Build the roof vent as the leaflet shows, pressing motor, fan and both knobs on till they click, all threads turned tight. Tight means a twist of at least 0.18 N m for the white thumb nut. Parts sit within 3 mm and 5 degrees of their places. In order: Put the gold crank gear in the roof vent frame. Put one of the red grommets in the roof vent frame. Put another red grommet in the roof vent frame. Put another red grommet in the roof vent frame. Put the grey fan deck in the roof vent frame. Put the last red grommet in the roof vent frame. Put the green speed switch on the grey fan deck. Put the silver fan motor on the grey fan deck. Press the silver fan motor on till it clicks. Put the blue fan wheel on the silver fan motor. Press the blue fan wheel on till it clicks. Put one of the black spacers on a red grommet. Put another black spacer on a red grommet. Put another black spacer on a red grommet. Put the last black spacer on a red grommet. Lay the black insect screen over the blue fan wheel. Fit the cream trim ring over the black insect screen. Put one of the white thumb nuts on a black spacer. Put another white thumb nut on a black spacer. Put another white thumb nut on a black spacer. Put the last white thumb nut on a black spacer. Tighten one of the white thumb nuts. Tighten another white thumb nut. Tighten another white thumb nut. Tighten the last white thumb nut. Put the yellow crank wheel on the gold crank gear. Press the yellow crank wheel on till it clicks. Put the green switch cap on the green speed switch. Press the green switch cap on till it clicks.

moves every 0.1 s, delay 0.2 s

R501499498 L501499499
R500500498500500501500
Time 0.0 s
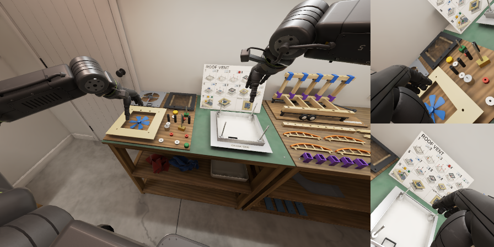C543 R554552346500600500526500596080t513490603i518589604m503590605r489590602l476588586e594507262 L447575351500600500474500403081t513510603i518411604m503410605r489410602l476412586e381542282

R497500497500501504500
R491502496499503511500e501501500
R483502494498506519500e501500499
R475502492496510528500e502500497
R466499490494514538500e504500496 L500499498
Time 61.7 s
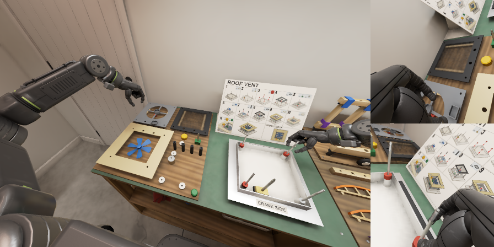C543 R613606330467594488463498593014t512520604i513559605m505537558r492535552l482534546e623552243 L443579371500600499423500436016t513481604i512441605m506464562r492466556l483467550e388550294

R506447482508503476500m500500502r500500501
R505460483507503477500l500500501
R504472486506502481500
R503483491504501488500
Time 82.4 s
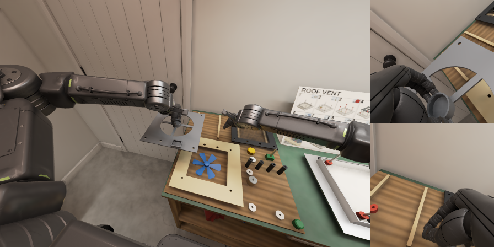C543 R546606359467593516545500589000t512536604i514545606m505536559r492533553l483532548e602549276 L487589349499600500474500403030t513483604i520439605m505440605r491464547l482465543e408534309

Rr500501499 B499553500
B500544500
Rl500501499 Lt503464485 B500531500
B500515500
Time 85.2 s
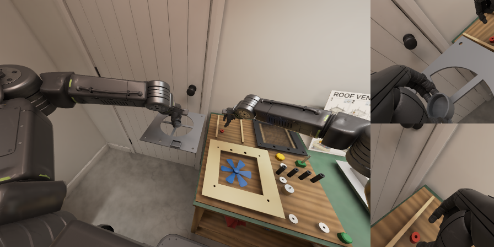C543 R551610371490599502503498600020t512517605i513562606m505537562r492534555l482534548e593550283 L488589349500600500474500403030t512482604i520439605m505440605r491464547l482465543e408534309

R503522509500489493500
R501517503
R501510500
hold
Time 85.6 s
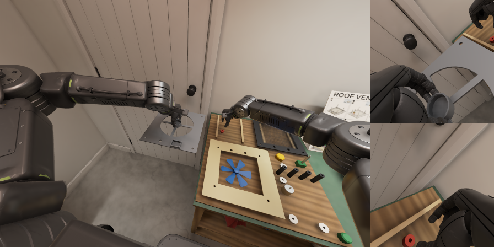C543 R552616375499600500488500599019t512518605i513562606m505537562r492534555l482533550e588553286 L488589349500600500474500403030t512482604i520439605m505440605r491464547l482465543e408534309

hold
hold
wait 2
Lt505464485
hold
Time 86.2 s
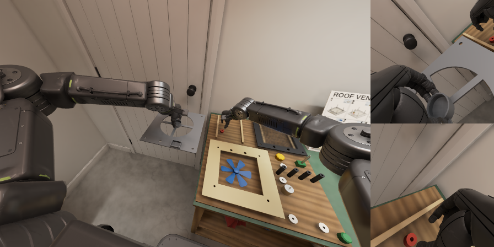C543 R552618376500600500487500599019t512518605i513562606m505537562r492534555l482533550e587555287 L488589349500600500474500403030t512482604i520439605m505440605r491464547l482465543e408534309

R499499499
hold
hold
R500500498
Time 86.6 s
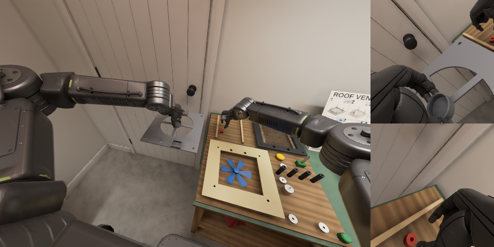C543 R552618376500600500487500599019t512518605i513562606m505537562r492534555l482533550e587555287 L488589349500600500474500403030t513483604i520439605m505440605r491464547l482465543e408534309

hold
hold
R501511498t500501500i500499500
R502523498
R502532498
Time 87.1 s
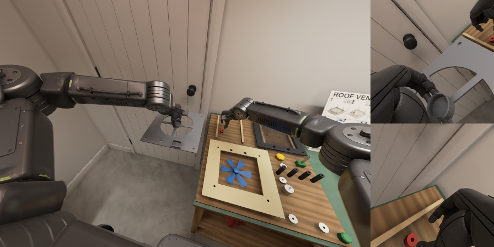C543 R552619376500600500487500599019t512518605i513562606m505537562r492534555l482533550e587555287 L488589349500600500474500403030t513483604i520439605m505440605r491464547l482465543e408534309

R502533498
R501524498
hold
hold
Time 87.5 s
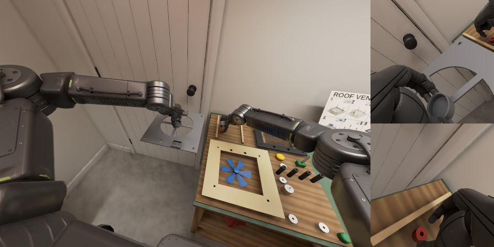C543 R552627376500600500487500599018t512519605i513562606m505537562r492534555l482533550e586559287 L488589349500600500474500403030t513483604i520439605m505440605r491464547l482465543e408534309

R500501498500501500500
hold
hold
hold
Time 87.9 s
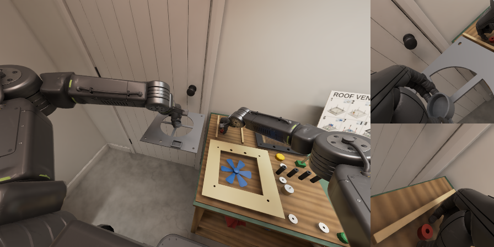C543 R552630376500600500487500599018t512519605i513562606m505537562r492534555l482533550e586562287 L488589349500600500474500403030t513483604i520439605m505440605r491464547l482465543e408534309

R501499499t500503500i500495500
Rt500505500i500493500
Rt500505500i500493500
R500500499t500505500i500493500
Rt500504500i500493500
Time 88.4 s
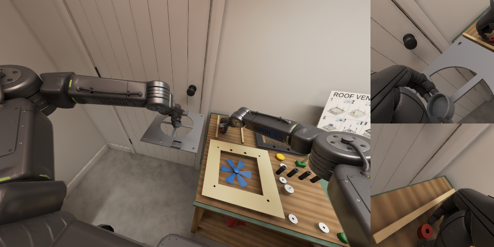C543 R553630376500600500487500599012t512522605i513557606m505537562r492534555l482533550e585562287 L488589349500600500474500403030t513483604i520439605m505440605r491464547l482465543e408534309

R500501499500499500500t500502500
Rt501504499i501494498
Rt501510497i502490496m500500498r500500498l500500498
Rt501512496i502489495m500500497l501500498
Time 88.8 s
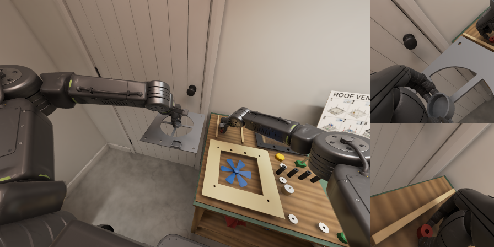C543 R553630376500600500487500599008t512524605i513553607m505537562r492534555l482533550e585562287 L488589349500600500474500403030t513483604i520439605m505440605r491464547l482465543e408534309

Rt501513496i502488496r500500497
Rt500510498i501491498m500500497l501501498
Rt500503499i500496499m500500497r500500498l500500498
Rt499494502i499505502m500499503r500500503l500499503
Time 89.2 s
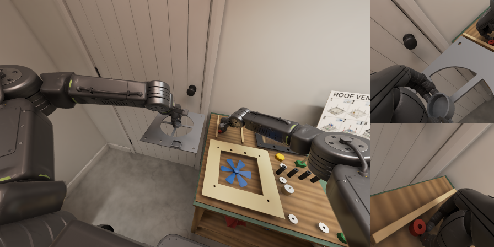C543 R552630376500600500487500599000t513533602i514543603m505537559r492534553l483533548e585562287 L488589349500600500474500403030t513483604i520439605m505440605r491464547l482465543e408534309

Rt500499502i500501502
Rl500500503
Rt500503501i500497500
R500493498t500505500
